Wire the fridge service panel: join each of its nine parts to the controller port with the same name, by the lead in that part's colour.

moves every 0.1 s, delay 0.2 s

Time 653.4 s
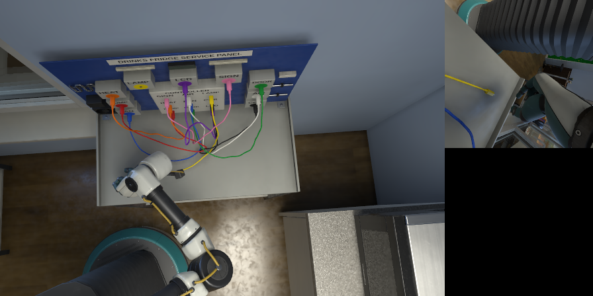C580 R426796281441570540469527409010t515529624i515565625m507544574r490540566l479539560e495742213

R508522512493494504500
R504513508496497501500
R502505504
R501501501
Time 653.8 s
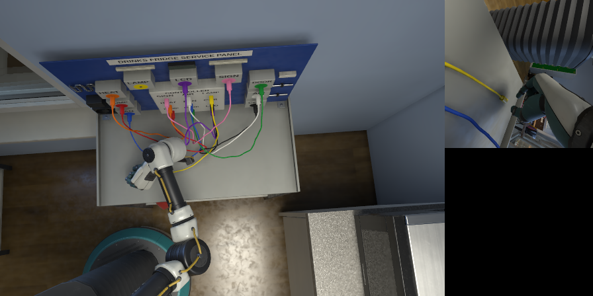C580 R430806284431568523479511403010t515529624i515565625m507544574r490540566l479539560e480754220

hold
R500499500500500500500
hold
hold
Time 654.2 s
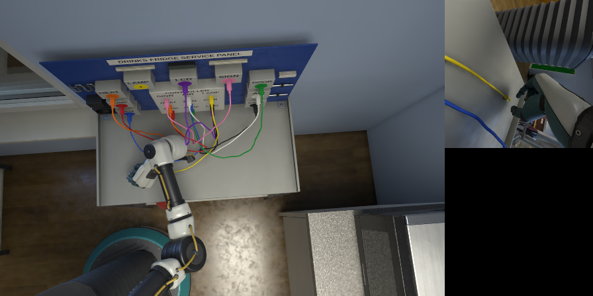C580 R431808285431569522479511403010t515529624i515565625m507544574r490540566l479539560e477755222

R499499499
hold
R499500499499499500500
R500505500497499500500
R499510500494498500500
